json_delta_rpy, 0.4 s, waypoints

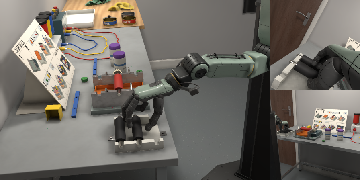R 556 -184 47, 36 -12 -93, 71 -61 35, 45, tips 20 24 149, 31 88 150, 8 88 150, -14 49 80. Base. Camera 1210 492 646, -62 -65 -45, -70 71 -5

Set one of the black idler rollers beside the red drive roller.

{"arm": {"position": {"x": 5.0, "y": -2.0, "z": -13.8}, "rotation": {"roll": -0.1, "pitch": -0.1, "yaw": 0.0}, "thumb": {"thumb_x": 0.1, "thumb_y": -0.1, "thumb_z": -0.6}, "index": {"index_x": 0.0, "index_y": 0.4, "index_z": 0.0}, "middle": {"middle_x": 0.0, "middle_y": -0.2, "middle_z": -0.1}, "ring": {"ring_x": 0.0, "ring_y": 0.0, "ring_z": 0.1}}}
